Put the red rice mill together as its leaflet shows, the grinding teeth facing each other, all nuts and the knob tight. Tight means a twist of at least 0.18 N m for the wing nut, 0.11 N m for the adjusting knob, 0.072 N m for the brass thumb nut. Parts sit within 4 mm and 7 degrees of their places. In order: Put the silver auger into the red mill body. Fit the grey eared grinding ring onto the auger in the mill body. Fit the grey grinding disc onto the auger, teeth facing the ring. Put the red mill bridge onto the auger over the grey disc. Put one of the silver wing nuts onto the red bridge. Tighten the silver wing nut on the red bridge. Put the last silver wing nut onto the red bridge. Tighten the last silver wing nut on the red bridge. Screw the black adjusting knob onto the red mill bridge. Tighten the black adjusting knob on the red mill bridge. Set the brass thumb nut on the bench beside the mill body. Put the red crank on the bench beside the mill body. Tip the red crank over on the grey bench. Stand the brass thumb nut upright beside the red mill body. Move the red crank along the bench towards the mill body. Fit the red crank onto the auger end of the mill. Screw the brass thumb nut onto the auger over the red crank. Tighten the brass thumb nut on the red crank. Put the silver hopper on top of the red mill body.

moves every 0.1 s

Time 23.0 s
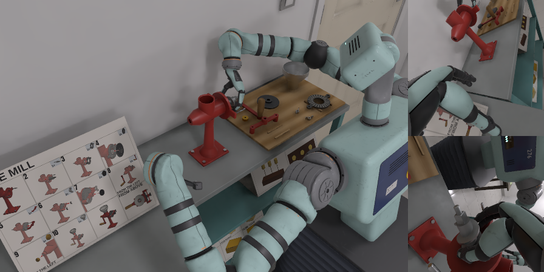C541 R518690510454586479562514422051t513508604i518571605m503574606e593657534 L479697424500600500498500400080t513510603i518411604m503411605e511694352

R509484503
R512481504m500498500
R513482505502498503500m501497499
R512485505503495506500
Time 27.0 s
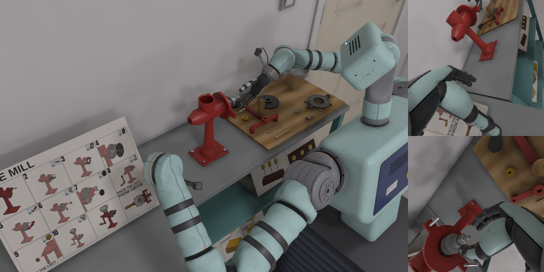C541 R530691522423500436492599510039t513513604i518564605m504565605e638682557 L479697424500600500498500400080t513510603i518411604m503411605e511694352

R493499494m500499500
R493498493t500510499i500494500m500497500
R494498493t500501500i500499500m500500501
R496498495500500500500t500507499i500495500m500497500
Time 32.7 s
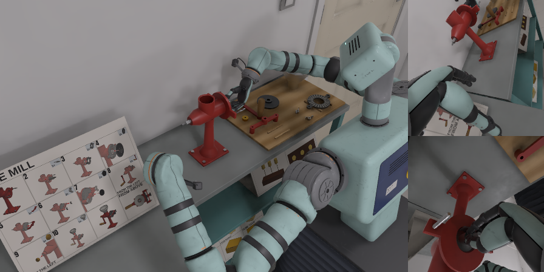C541 R517691512422500438524592470003t513530604i518544604m503547605e618682551 L479697424500600500498500400080t513510603i518411604m503411605e511694352

Rt498507498i500497499m501494497
Rt499502499i500499500m500498499
Rt500499500i500501500m500501500
Rt500499500i500501500m500501500
Rt500498500i500502500m500502500
Rt500497500i500502500m500502500
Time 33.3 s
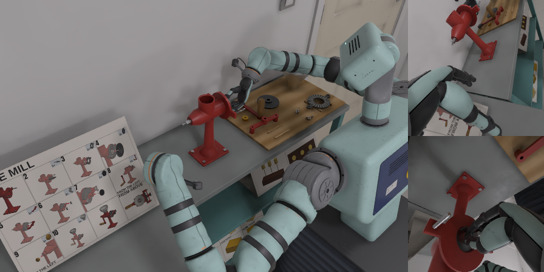C541 R517691512422500438524592470007t514528604i518547605m502549605e618682551 L479697424500600500498500400080t513510603i518411604m503411605e511694352

Rt500494500i500507500m500507500
Rt500488501i500515500m500513500
Rt499487500i500520499m500519499
Rt499491501i500515500m501513500
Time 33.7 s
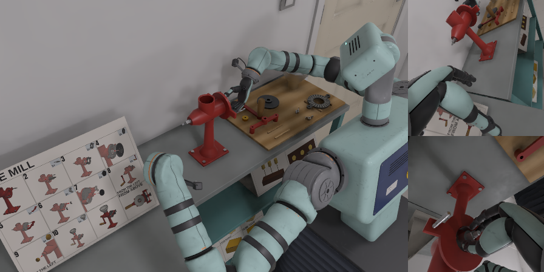C541 R517691512422500438524592470029t513519605i518560605m502560605e618682551 L479697424500600500498500400080t513510603i518411604m503411605e511694352

Rt499495500i500506500m501505500
Ri500499501
hold
Rm500499500
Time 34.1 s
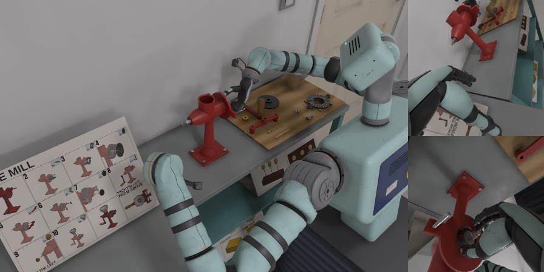C541 R517691512422500438524592470039t512514605i518565605m503565605e618682551 L479697424500600500498500400080t513510603i518411604m503411605e511694352

R502498500
R506498504
R511498508e508505503
R516499511
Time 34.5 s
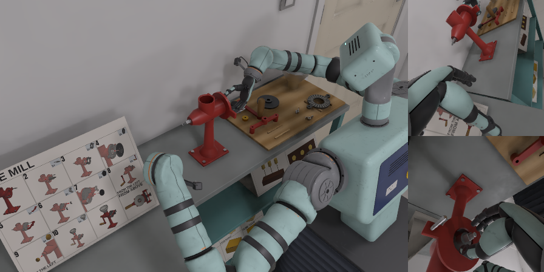C541 R519691513422500438524593471038t512514605i518564605m503565605e620683551 L479697424500600500498500400080t513510603i518411604m503411605e511694352

R519499513
R520498514500501497500
R520498514500503494500
R520499513501505491500
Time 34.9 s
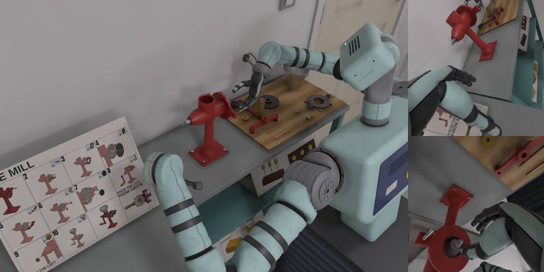C541 R528691521420506441529591470038t512514605i518564605m503565605e628682555 L479697424500600500498500400080t513510603i518411604m503411605e511694352

R520500513502507487500
R522501515502508485500
R524504516501508484500
R527505518501508484500
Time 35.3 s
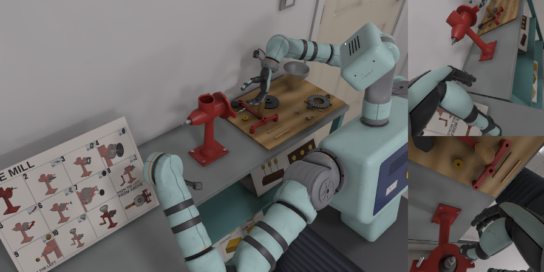C541 R537693528416525451545583467038t512514605i518564605m503565605e634676557 L479697424500600500498500400080t513510603i518411604m503411605e511694352

R529506519501508484500
R531507521501509484500
R533507522502509484500
R535507523502508485500
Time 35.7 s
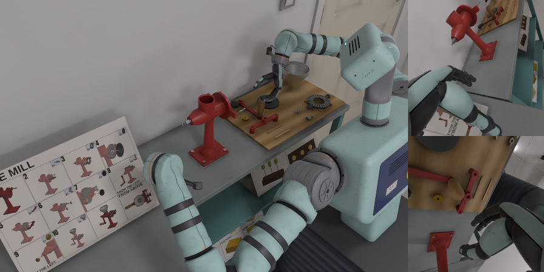C541 R551697538419546464558572461038t512514605i518564605m503565605e644670559 L479697424500600500498500400080t513510603i518411604m503411605e511694352

R536508524501508485500
R537509524501508484500
R538509524502508484500
R538509524502508484500
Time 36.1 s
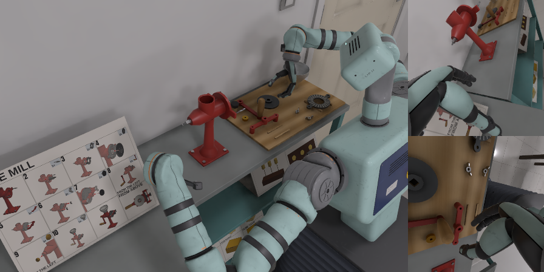C541 R566702548426562473567560455038t512514605i518564605m503565605e653665559 L479697424500600500498500400080t513510603i518411604m503411605e511694352

R539509524501508484500
R539508524501509484500
R538508524502509484500
R537509523502508484500
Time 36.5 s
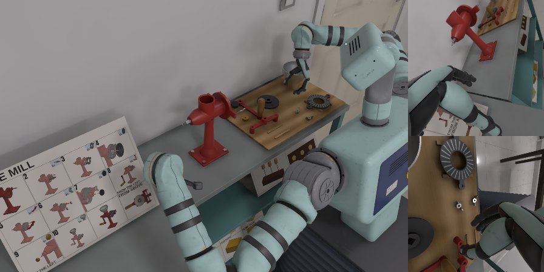C541 R585707560442580485573542446038t512514605i518564605m503565605e661660558 L479697424500600500498500400080t513510603i518411604m503411605e511694352

R535509521501508484500
R533508520501509484500
R532509519501509484500
R530509518502508484500
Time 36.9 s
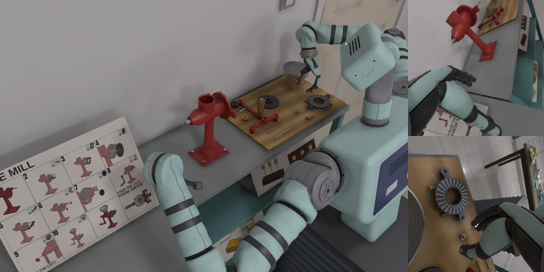C541 R600712569461592492573526436038t512514605i518564605m503565605e664658557 L479697424500600500498500400080t513510603i518411604m503411605e511694352

R527509516502508484500
R523509513501509484500
R519510511501509484500
R514511508502508484500
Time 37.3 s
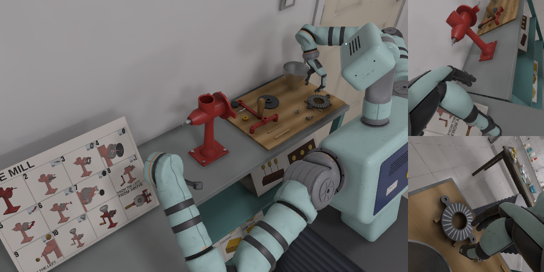C541 R609716575480598497568511428038t512514605i518564605m503565605e662657557 L479697424500600500498500400080t513510603i518411604m503411605e511694352

R510511505502508484500
R506508503501506488500
R503505501501504492500
R502502500501502496500
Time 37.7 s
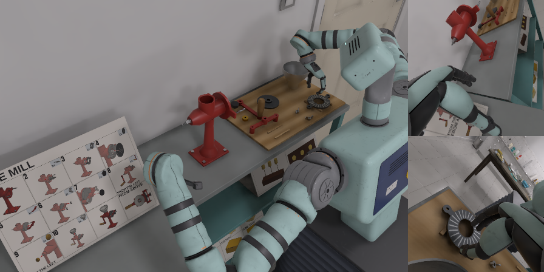C541 R612721577500600500562500422038t512514605i518564605m503565605e656658558 L479697424500600500498500400080t513510603i518411604m503411605e511694352

R501500499
hold
R501499499500500500500
R501500500
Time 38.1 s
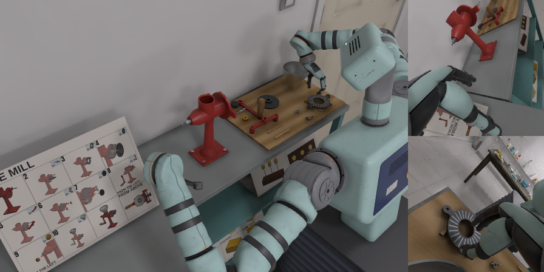C541 R612721576500600500562500422038t512514605i518564605m503565605e656659558 L479697424500600500498500400080t513510603i518411604m503411605e511694352

R501505500
R501510499
R501512499
R501512500
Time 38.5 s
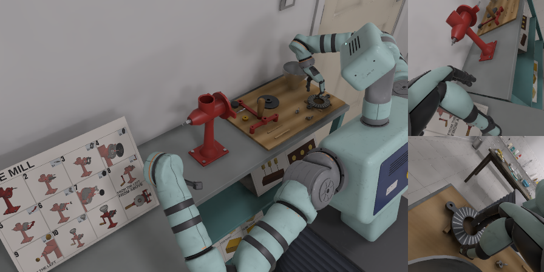C541 R612725576500600500562500422038t512514605i518564605m503565605e655661559 L479697424500600500498500400080t513510603i518411604m503411605e511694352

R502512500
R501512499
R501510499
R501507499
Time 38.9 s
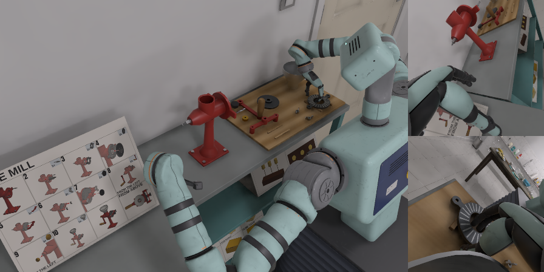C541 R612731577500600500562500422038t512514605i518564605m503565605e654664559 L479697424500600500498500400080t513510603i518411604m503411605e511694352

R501503499500500500500
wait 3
R501500500
hold
hold
R501498499t500503500i500497500m500497500
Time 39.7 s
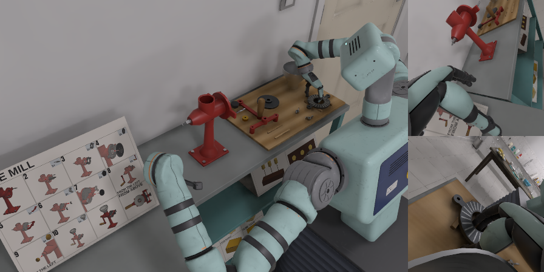C541 R612732577500600500562500422038t512514605i518564605m503565605e654665559 L479697424500600500498500400080t513510603i518411604m503411605e511694352

R501496499t500505500i500495500m500495500
R501496499i500495500
R501497499t500505500i500495500m500495500
Rt500504500i500495500m500495500
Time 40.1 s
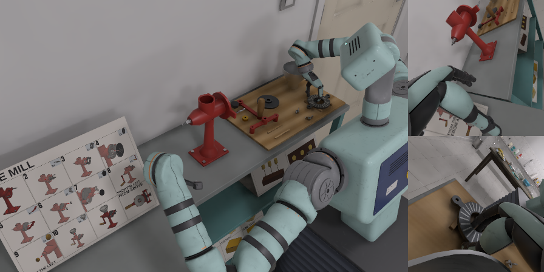C541 R612731576500600500562500422027t513519605i518558605m503559605e654664559 L479697424500600500498500400080t513510603i518411604m503411605e511694352

Rt500504500i500495500m500495500
Rt500504500i500494500m501500500
Rt500501500i500499500m500499500
Rt501508498i499495498m500497499
Rt501514496i499491497m500495498
R501498500
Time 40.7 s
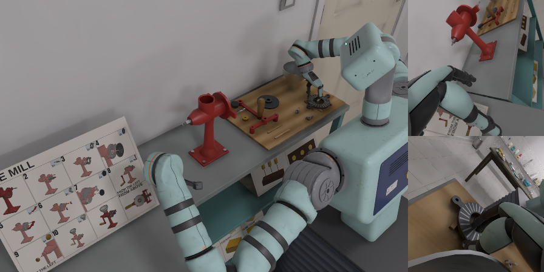C541 R612731576500600500562500422021t513522604i517556605m503557605e654664559 L479697424500600500498500400080t513510603i518411604m503411605e511694352

R501492499i500491497m500495498
R501486499500499501500i500490497
R501481499501497503500
R501479498501496505500t501514496i500489497
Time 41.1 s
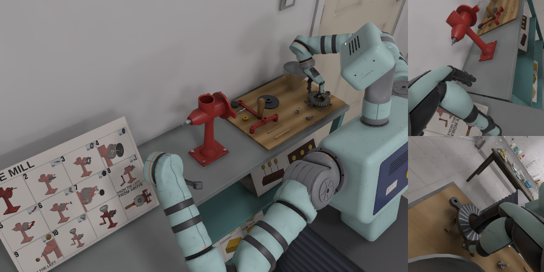C541 R612725576497600501564503423021t513523604i518555605m504557605e656662559 L479697424500600500498500400080t513510603i518411604m503411605e511694352

R500482496501493509500t501516495i500488496m500494498
R498488494501490513500t501518494i500487496m500493498
R496491492500489514500
R494491490500489515500
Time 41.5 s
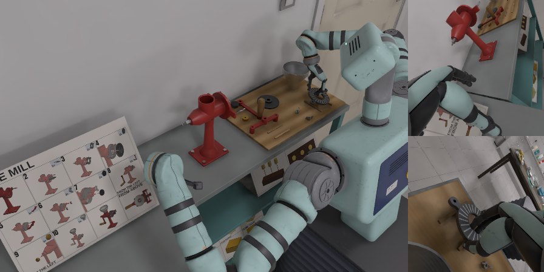C541 R610721574478597500573517434020t512523604i518555605m504558606e663659557 L479697424500600500498500400080t513510603i518411604m503411605e511694352

R491491488501490515500
R488489486501490515500
R485488484501489515500
R483487483501489514500
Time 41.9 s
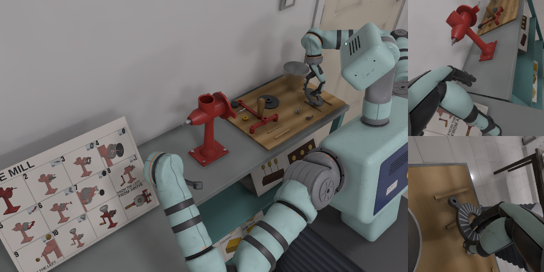C541 R603716567456590497577536447020t512523604i518555605m504558606e669658556 L479697424500600500498500400080t513510603i518411604m503411605e511694352

R480487482501490514500
R478486481501490515500
R475484480501489515500
R473483479501489515500t503517495m500492497
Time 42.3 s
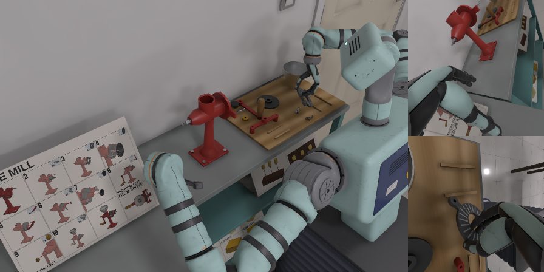C541 R593711560441580492575551459020t512524604i518555605m504558606e671658555 L479697424500600500498500400080t513510603i518411604m503411605e511694352

R471483478500489515500
R470483478500489515500
R468482478501490516500
R466481478501490516500
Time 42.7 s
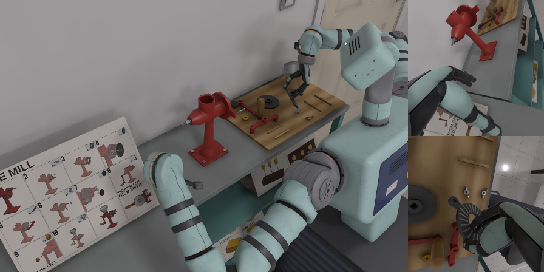C541 R576703549425563481566570473020t512523604i518555605m504558606e667660557 L479697424500600500498500400080t513510603i518411604m503411605e511694352

R465481477501489515500
R464481477501489515500
R464482478501490516500
R463482479501490516500
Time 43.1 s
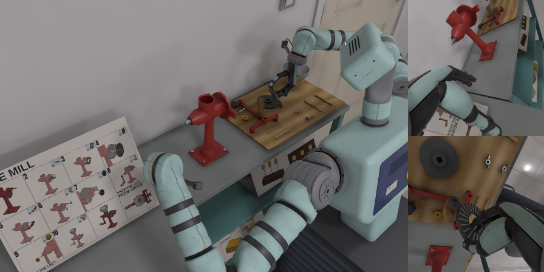C541 R560695539416545469552584484020t512523604i518555605m504558606e658663559 L479697424500600500498500400080t513510603i518411604m503411605e511694352

R464482479501490516500
R464483479501490516500
R465484480502490516500
R466485481502490515500
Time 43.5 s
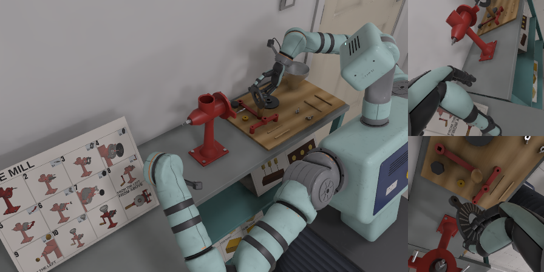C541 R543688529414526456533594493020t512523604i518555605m504558605e646667559 L479697424500600500498500400080t513510603i518411604m503411605e511694352

R468487482501490515500
R470489482501490516500t504517495m500492497
R472491483502490516500
R475494485502491515500
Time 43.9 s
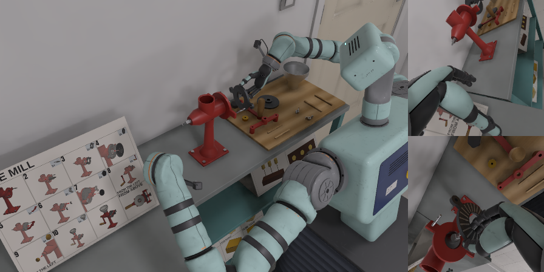C541 R530683521418509443511599499020t514523604i518555605m504557605e635672558 L479697424500600500498500400080t513510603i518411604m503411605e511694352

R482496488501493512500
R490498492501495509500
R496498496
R500498499500499502500t501517494
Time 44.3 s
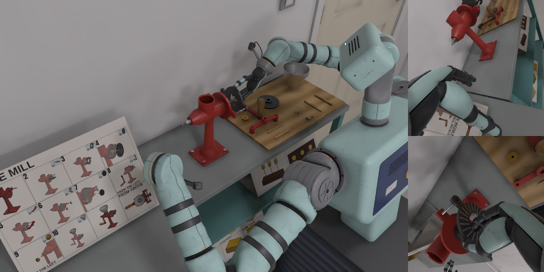C541 R525682518422501438501600500020t515523604i518555605m504557605e630676556 L479697424500600500498500400080t513510603i518411604m503411605e511694352

hold
hold
R501497500502498497500
R501496499503496495500
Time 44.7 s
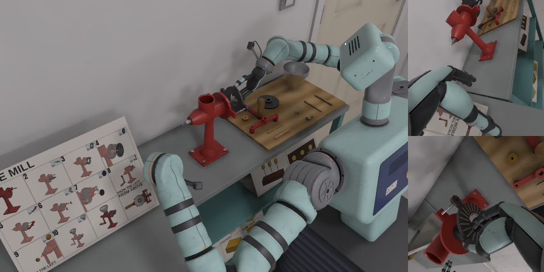C541 R525682518423504436503600502020t514523604i518555605m504557605e630675556 L479697424500600500498500400080t513510603i518411604m503411605e511694352

R500496498503497496500
R500497498502498497500t500517495
hold
hold
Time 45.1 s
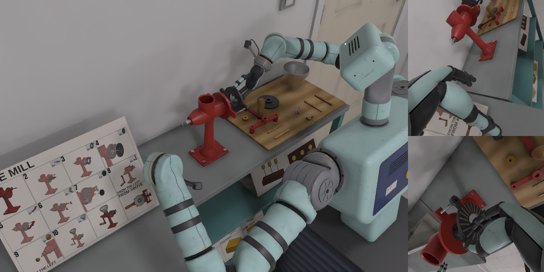C541 R525682518425508434507600504020t513523604i518555605m504557605e627672556 L479697424500600500498500400080t513510603i518411604m503411605e511694352

hold
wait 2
R501497499
hold
hold
